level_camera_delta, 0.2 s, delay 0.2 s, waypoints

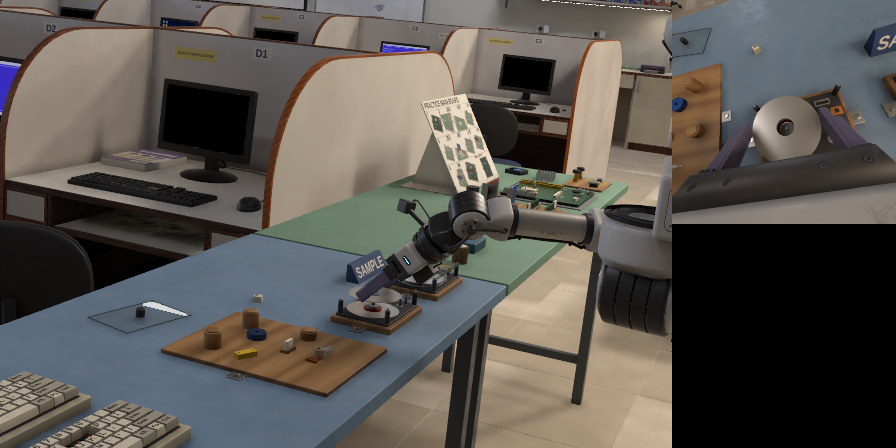R 115 515 1697, -62 72 32, 46 0 89, 94. Camera 578, 2 23 97, 100 -8 0

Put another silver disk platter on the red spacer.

R500506500500500500492
